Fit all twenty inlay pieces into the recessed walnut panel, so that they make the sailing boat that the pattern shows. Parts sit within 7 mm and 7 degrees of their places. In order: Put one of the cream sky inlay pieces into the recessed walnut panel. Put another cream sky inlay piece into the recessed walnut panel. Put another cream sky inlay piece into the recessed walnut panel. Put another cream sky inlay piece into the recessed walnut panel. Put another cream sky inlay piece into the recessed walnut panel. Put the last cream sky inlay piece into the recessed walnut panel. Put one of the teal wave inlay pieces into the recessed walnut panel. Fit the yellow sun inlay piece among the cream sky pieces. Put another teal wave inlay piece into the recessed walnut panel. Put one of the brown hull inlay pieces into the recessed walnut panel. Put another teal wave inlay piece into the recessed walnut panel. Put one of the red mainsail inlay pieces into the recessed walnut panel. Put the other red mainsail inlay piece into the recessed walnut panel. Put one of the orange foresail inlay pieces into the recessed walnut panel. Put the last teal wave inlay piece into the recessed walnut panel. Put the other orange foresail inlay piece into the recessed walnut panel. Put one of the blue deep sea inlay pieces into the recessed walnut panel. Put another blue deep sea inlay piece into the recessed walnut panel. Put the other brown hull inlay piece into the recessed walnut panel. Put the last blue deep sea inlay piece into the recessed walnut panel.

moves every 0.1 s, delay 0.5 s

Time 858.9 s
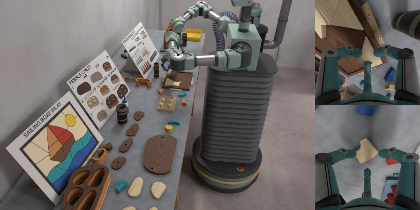C532 R535726783500600500428500569057t500464638i532518638m468518638e584651831 L522726714500600499402500520030t500524632i520489632m480489632e529675645

L502502498
L502503499
L502505499
L502507499
L501508499
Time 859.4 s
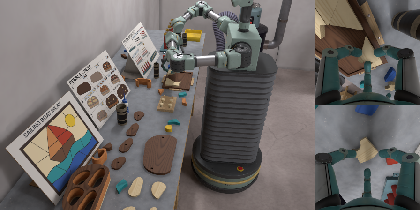C532 R535726783500600500428500569057t500464638i532518638m468518638e584651831 L522726714500600500402500520030t500524632i520490632m480489632e529675645

L501508499
L500506499
L500504499
hold
